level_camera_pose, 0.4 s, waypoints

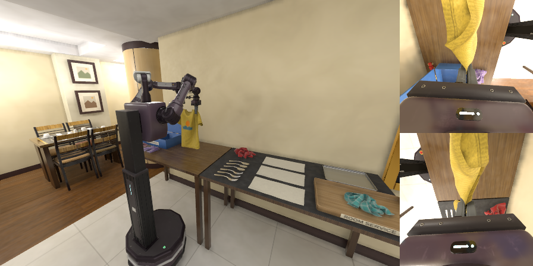R -41 198 1491, -3 100 1, 54 1 84, 3. L -210 192 1605, 0 100 0, -60 -1 -80, 2. Base. Camera 656, -1 26 96, 100 3 0
R490550623497600501554501584003 L447548651500600500440499420002 B500500500

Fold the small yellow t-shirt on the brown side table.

R490549623500600500555500583000 L447549651499600499445499416000
